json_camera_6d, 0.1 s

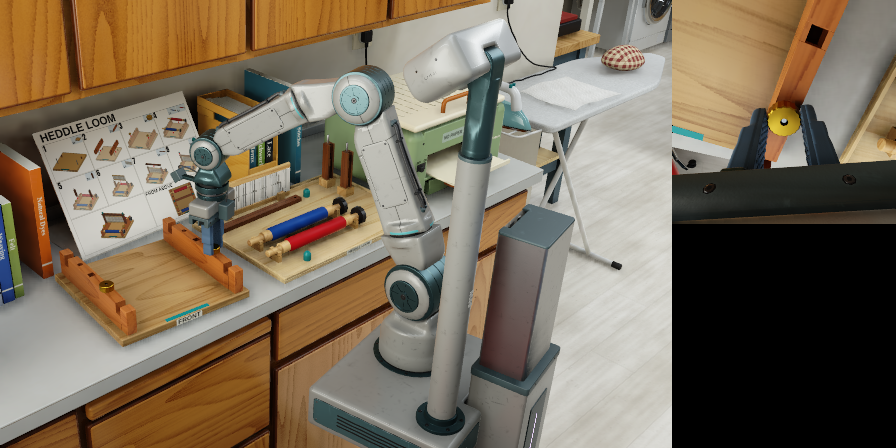R -263 46 1845, -5 88 48, 41 -42 81, 27. Base. Camera 1017, 5 -88 -47
{"arm": {"position": [-0.263, 0.046, 1.845], "rotation": [-0.911, -0.235, 0.339, 0.409, -0.417, 0.812], "gripper": 0.027}, "base": [0.000, 0.000, 0.000]}

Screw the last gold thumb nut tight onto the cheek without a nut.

{"arm": {"position": [-0.263, 0.046, 1.845], "rotation": [-0.868, -0.274, 0.415, 0.495, -0.393, 0.775], "gripper": 0.020}, "base": [0.000, 0.000, 0.000]}
